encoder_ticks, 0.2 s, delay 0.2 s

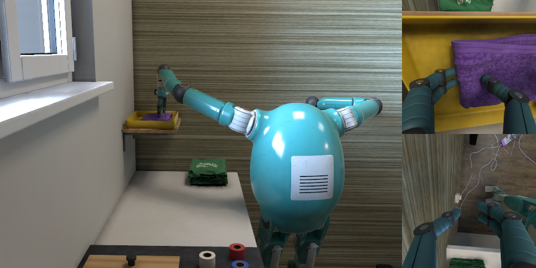R joints 78 77 -61 125 -84 90 65, 363 -240 193, 0 0 -100, -100 -1 0, 29, tips 0 -24 145, 12 22 147, -12 22 147. L joints 101 76 -75 45 -92 112 155, 479 570 356, -9 11 -99, -97 23 11, 43, tips 0 31 145, 12 -30 146, -12 -30 146. Torso joints 486. Base. Camera -1624 669 702, 97 -15 -21, -15 -99 1
2936,2924,1349,3467,1097,3068,2790,29,0,-24,145,12,22,147,-12,22,147,3193,2916,1198,2557,1003,3318,3816,43,0,31,145,12,-30,146,-12,-30,146,486,0,0,2048

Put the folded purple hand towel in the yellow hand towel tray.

2936,2924,1349,3467,1097,3068,2790,29,0,-24,145,12,22,147,-12,22,147,3195,2911,1198,2550,1001,3317,3814,26,0,21,143,12,-22,145,-12,-22,146,486,0,0,2048
